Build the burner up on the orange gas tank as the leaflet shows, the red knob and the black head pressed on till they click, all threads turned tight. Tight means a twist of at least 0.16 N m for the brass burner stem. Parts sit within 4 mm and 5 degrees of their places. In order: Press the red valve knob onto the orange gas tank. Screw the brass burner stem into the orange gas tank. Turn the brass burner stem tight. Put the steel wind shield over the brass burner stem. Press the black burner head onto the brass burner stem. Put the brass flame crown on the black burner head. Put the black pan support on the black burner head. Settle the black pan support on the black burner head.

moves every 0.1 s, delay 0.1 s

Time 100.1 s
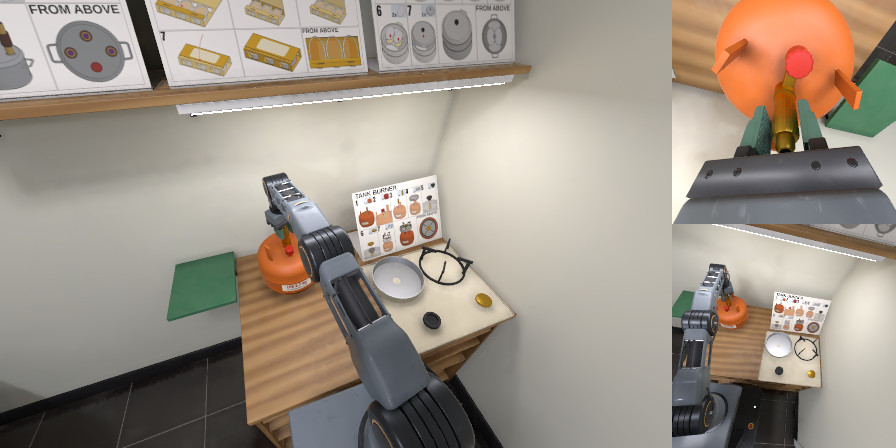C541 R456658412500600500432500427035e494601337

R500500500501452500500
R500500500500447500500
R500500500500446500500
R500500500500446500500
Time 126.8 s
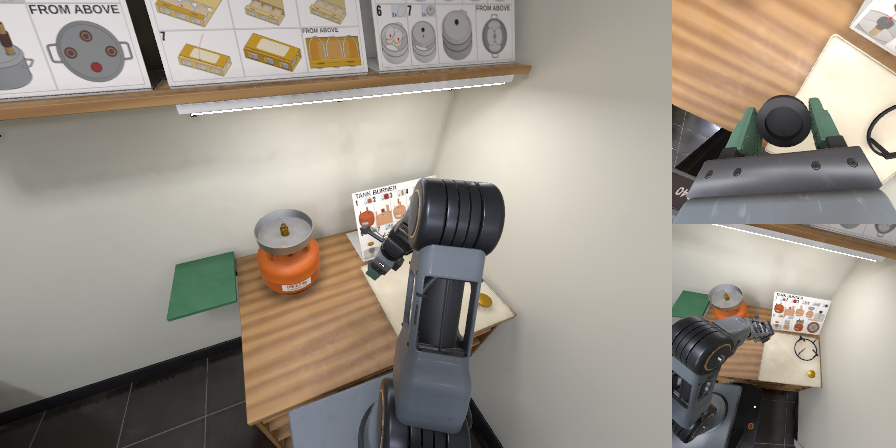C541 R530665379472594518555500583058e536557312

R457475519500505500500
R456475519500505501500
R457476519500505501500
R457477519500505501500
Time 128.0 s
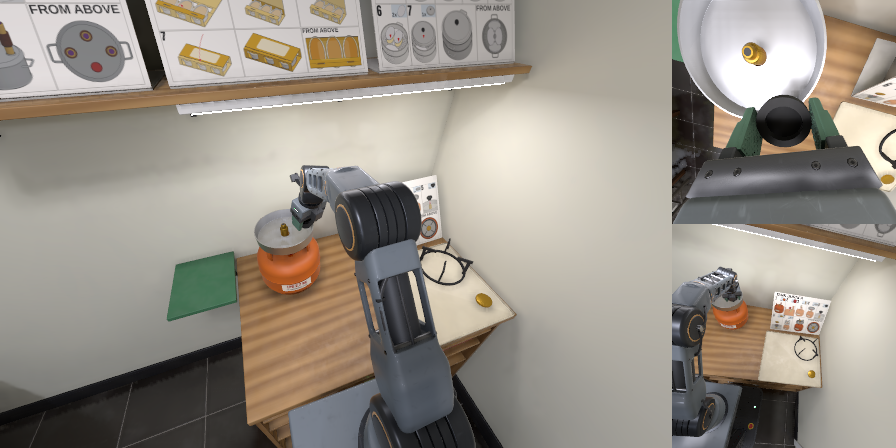C541 R473637405478595524573500568058e513561316

R459489517500504501500
R466494515501504500500
R478503510
R490509505
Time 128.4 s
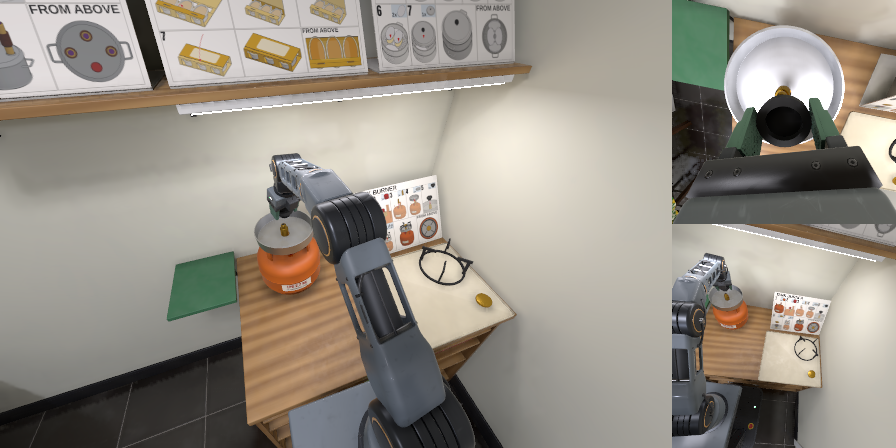C541 R457633412480594526577500563058e504571323

R497506501500501501500
hold
hold
R501500500
R501500500
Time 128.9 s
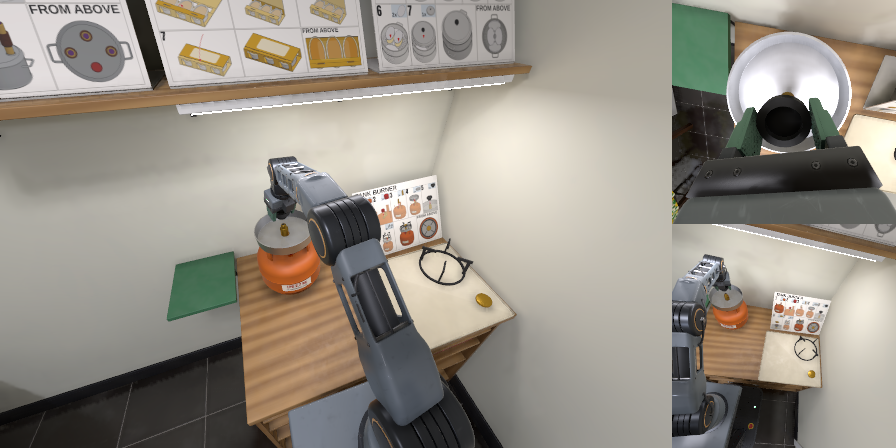C541 R455636413479594526578500563058e502573325

hold
hold
R500508500
R500516499
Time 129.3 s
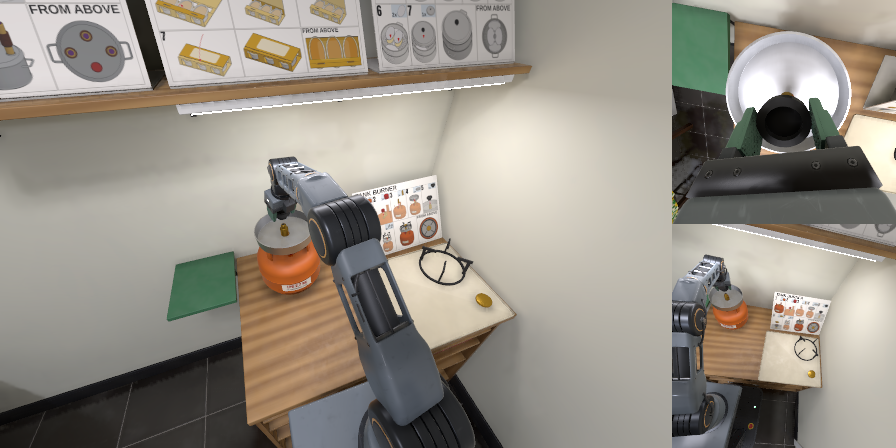C541 R455636413479594526578500563058e502573325

R500519499
R500516500
R501514500
R501512500
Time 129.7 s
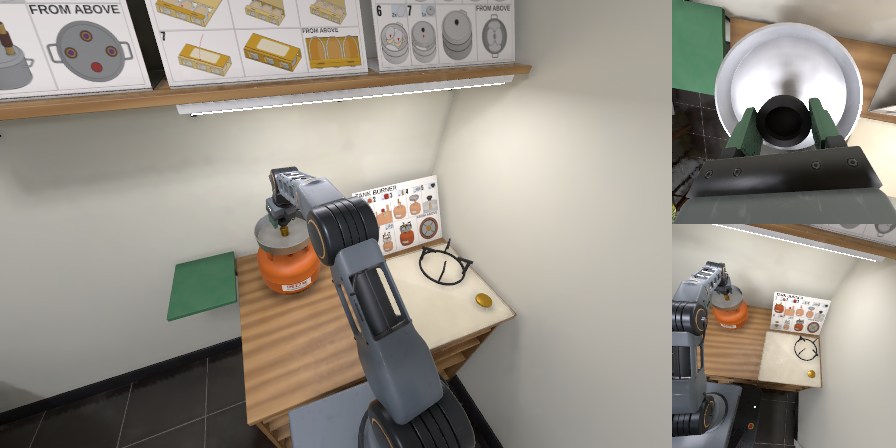C541 R455644412479594526578500563058e502575326

R501510500
R500513501
R500513501
R500515501
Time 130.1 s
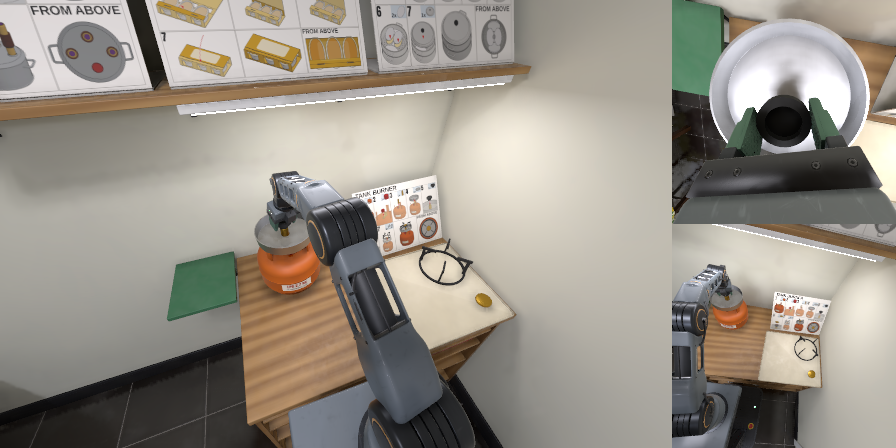C541 R455647413478594526578500563058e501576327

hold
R500511501
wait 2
R501508501
R501504500
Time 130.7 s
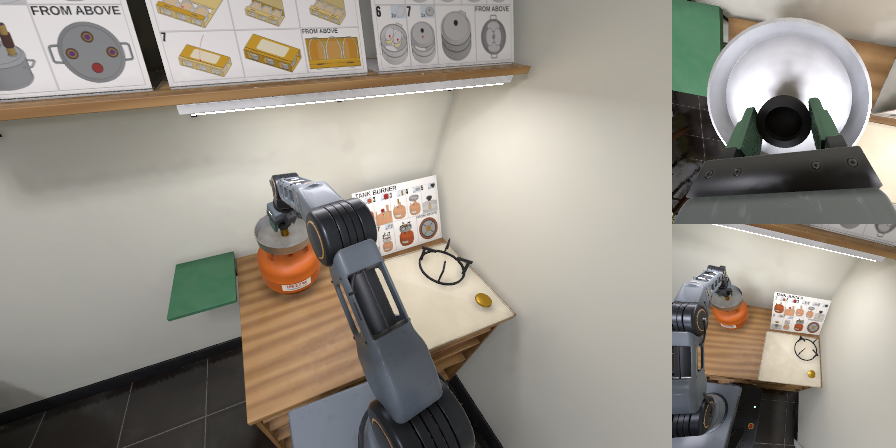C541 R455648413478594527578500563057e501576327

R502501500
R502498499
R502497499
hold
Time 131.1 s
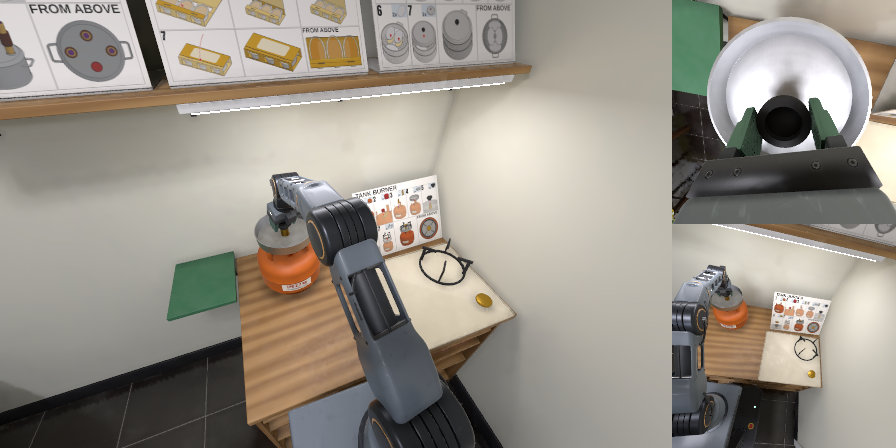C541 R455647412479594526578500563057e501576326

hold
R502498500500500500515
hold
hold
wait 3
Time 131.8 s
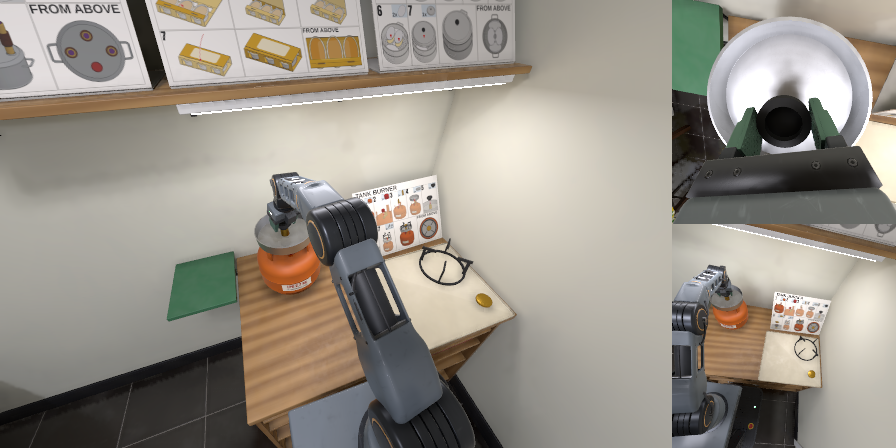C541 R455647412479594526578500563059e501576326

hold
hold
hold
hold
R502488496
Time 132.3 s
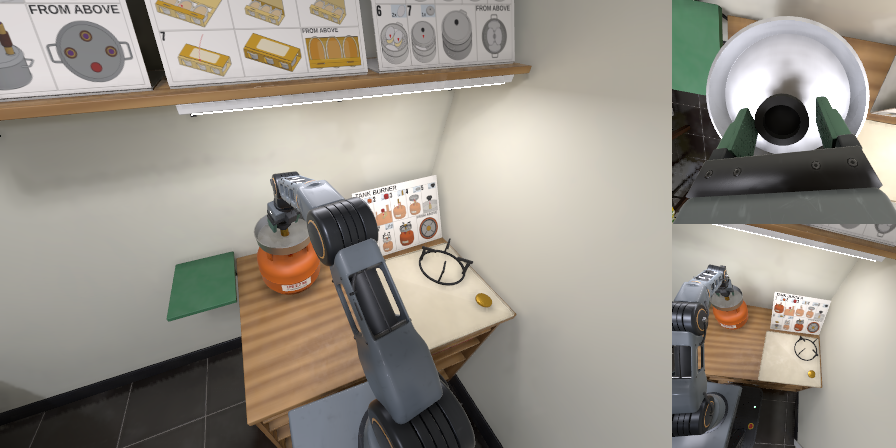C541 R455647412479594526578500563072e501576326

R506478493
R514474491500504500500
R523479491499509499500
R536485490499514499500
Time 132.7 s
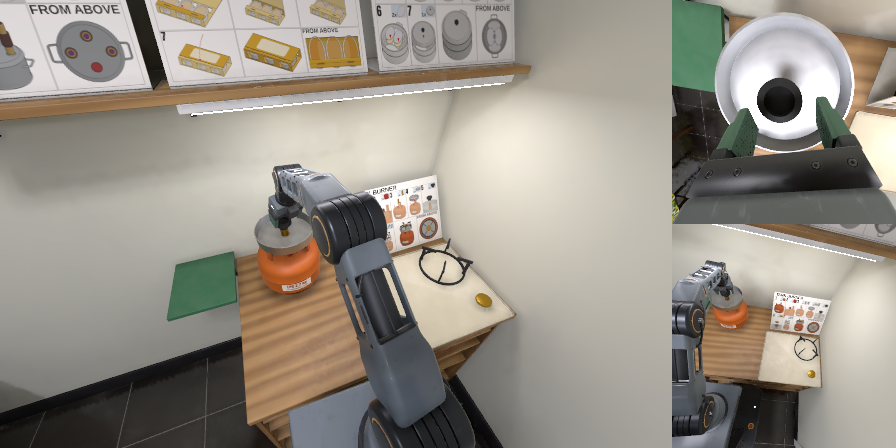C541 R460638409480594527580500559072e504570323

R547492489499516499500
R553498489499517500500
R555503489499518500500
R555506490499519499500
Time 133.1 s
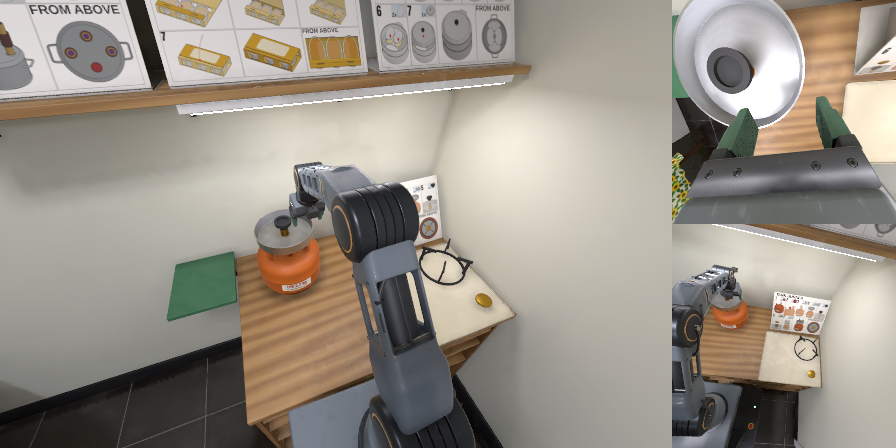C541 R480636405487595530592500539072e512561315

R555507490498518499503
R555509491498518499500
R554510491499518500500
R554511491499518500500
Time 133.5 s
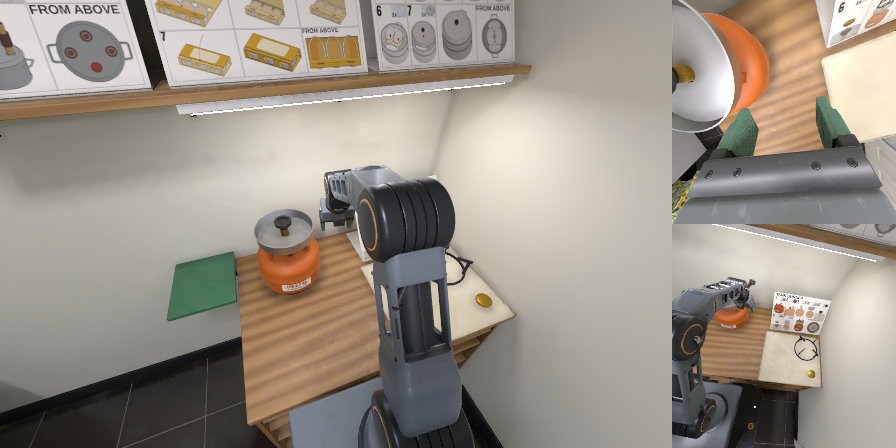C541 R503639400496595530599500512072e520556310

R553512491499518499500
R554513491498518499500
R554514491498518500500
R554515491499518500500
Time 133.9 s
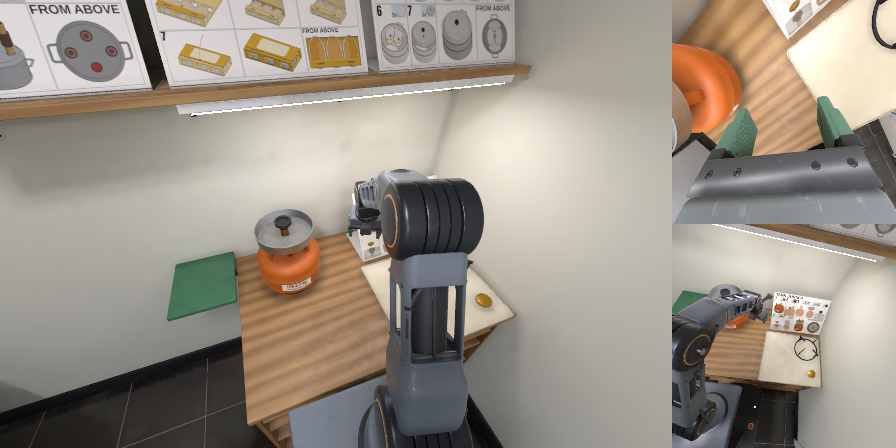C541 R526644396504596528599500486075e527554308

R554516491499519500500
R552516491499518500500
R553516491499518500500
R553517492499518500500
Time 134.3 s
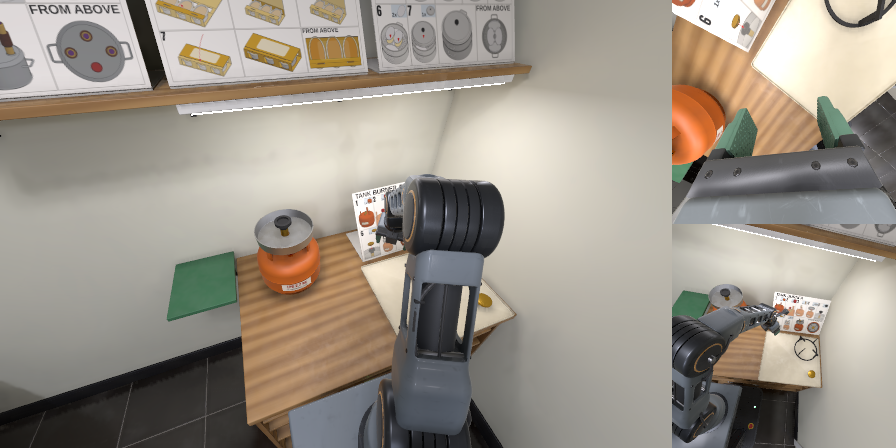C541 R549651391510596525591501460075e533555309

R552518492499518500503
R551518492499518500500
R552519491499518500500
R551520492499518500500
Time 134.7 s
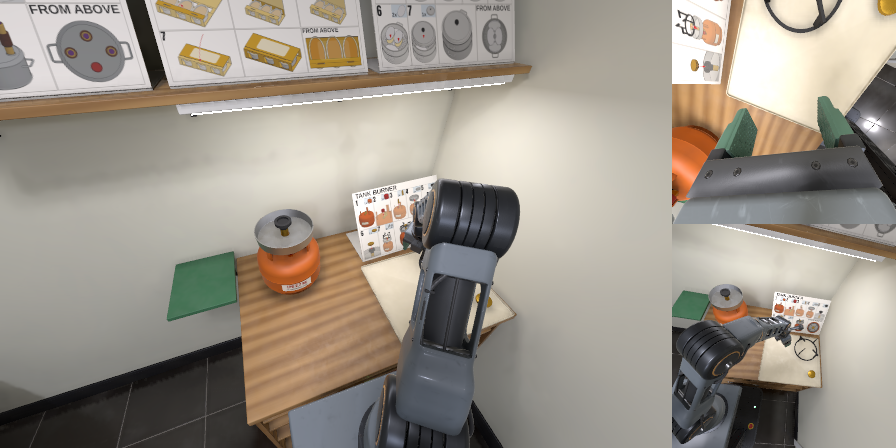C541 R571659387516597520577501436078e542558313

R551521492499518500500
R550521492499518500500
R549522492500518500500
R549523493500518500500
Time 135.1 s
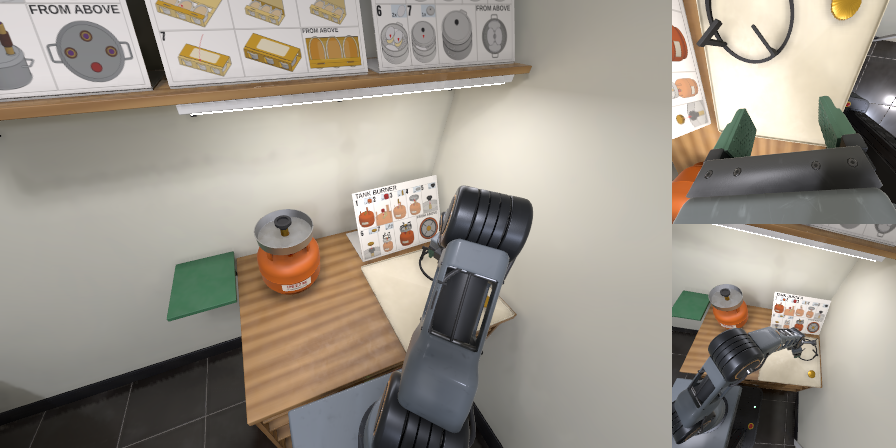C541 R593668383519597514557500418078e552564318

R549524493499518500500
R548526493499518501500
R547529493500518501500
R545531494500518500500
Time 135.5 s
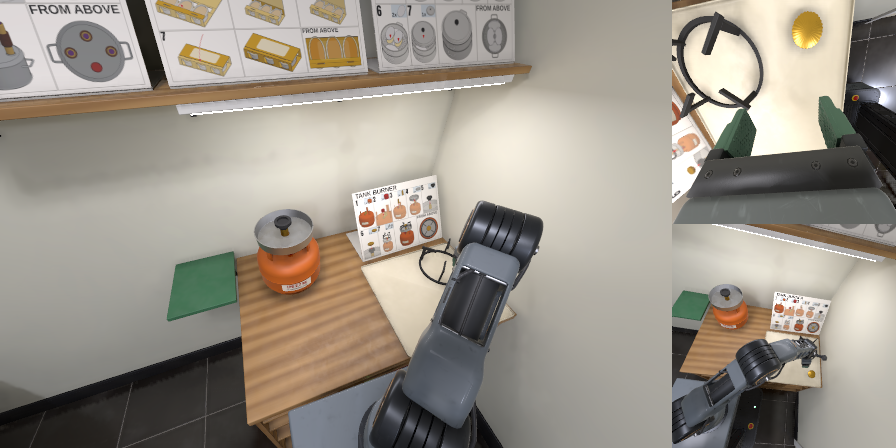C541 R614679380521598507533500406078e564575322

R543533494500518500500
R537536495500517501500
R531537496500516501500
R521533498500512500500
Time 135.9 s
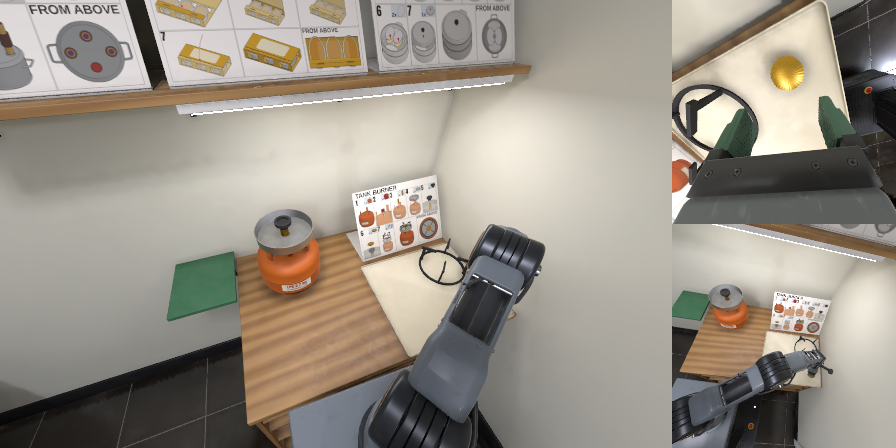C541 R631694377520598501507500400078e575591325

R511526500500507500500
R504514501501503499500
R501505500
hold
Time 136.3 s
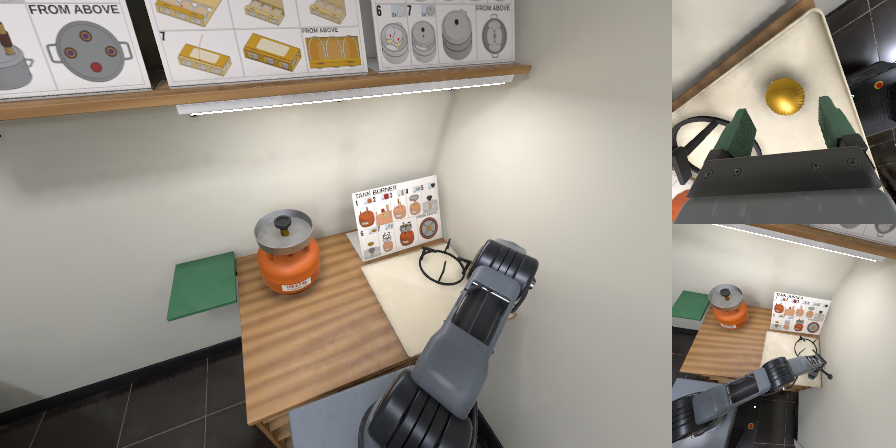C541 R636703376521598499497500400078e580603327

hold
hold
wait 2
R502510500
R504519500
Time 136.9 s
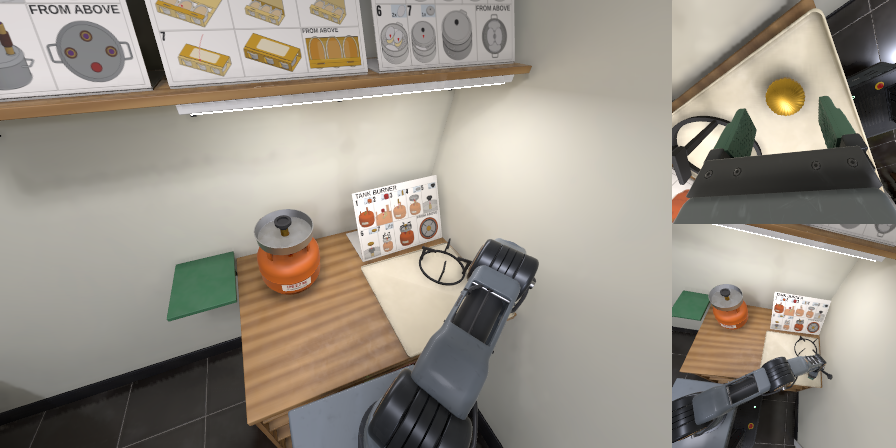C541 R636703376521598500498500400078e580602327

R504523499
R504519500
R502512500
R501504500
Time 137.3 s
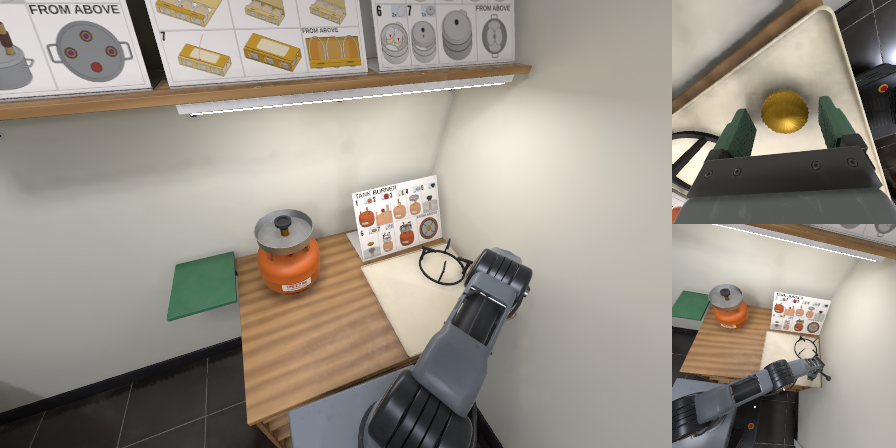C541 R638712376521598500497500400078e581610327

hold
R500500500500500500466
R500500500
hold
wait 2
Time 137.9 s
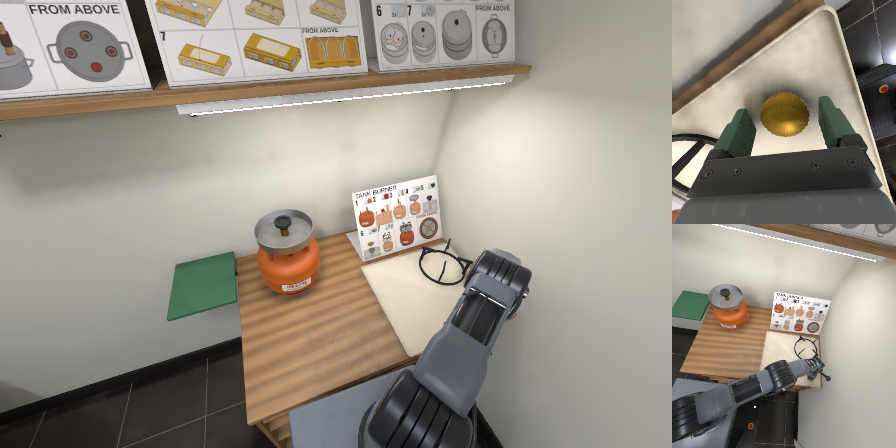C541 R638712376521598500497500400077e582611327

hold
hold
hold
hold
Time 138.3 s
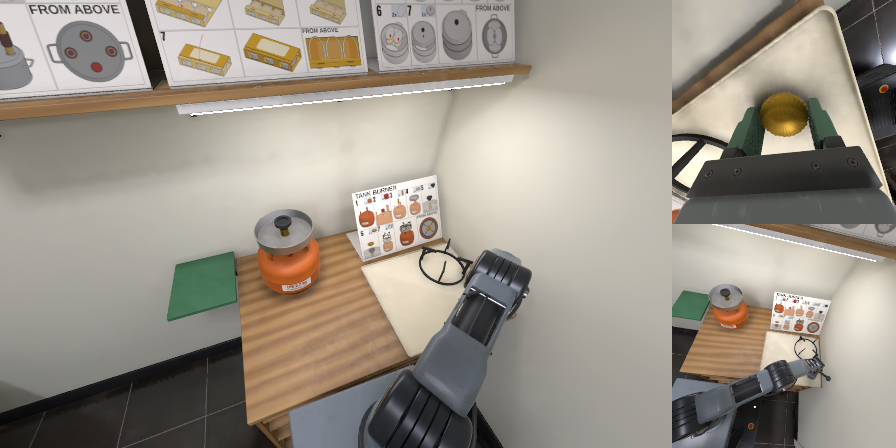C541 R638712376521598500497500400055e582611327

hold
R498489500500498500500
R494477501500495500500
R482468504500492500500
R470467506500488500500
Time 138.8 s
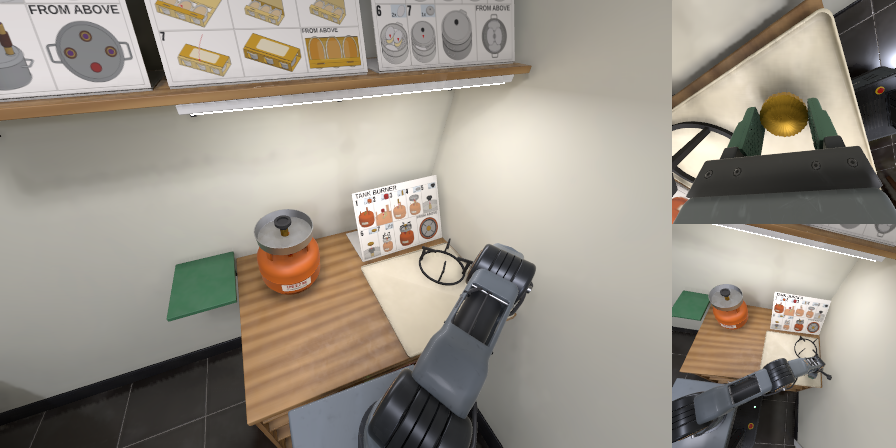C541 R636706376521598501502500400055e581606327

R461467507499486500500
R456470508499485500500
R453472509500485501500
R451473509500485501500
